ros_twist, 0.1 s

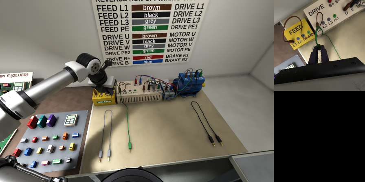R 721 86 168, 31 -18 -93, -30 -95 8, 11. Base. Head -6 43. Camera 252 -8 608, 72 -7 -69, -10 -100 0

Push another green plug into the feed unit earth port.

twist: {linear: {x: 0.142, y: 0.028, z: 0.047}, angular: {x: -0.15, y: -0.64, z: -0.18}}
gripper: {position: 0.000}
cmd_vel: {linear: {x: 0.000, y: 0.000}, angular: {z: 0.00}}
head: {pan: 0.00, tilt: 0.00}
